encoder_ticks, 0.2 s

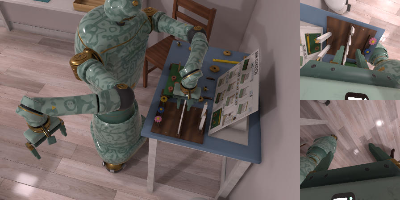R joints 114 10 70 113 27 126 9, 242 -566 227, 0 0 -100, 0 -100 0, 110. L joints 110 -2 -88 70 136 -116 44, 515 -61 158, -2 0 -100, -92 -39 1, 36. Torso joints 246. Base. Camera 799 -743 1038, -37 54 -76, 80 59 3
3347,2163,2848,3330,2359,3481,2149,110,3299,2027,1044,2842,3601,728,2547,36,246,0,0,2048

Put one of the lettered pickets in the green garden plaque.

3348,2164,2848,3330,2358,3481,2149,110,3268,2026,1043,2846,3556,749,2522,36,246,0,0,2048
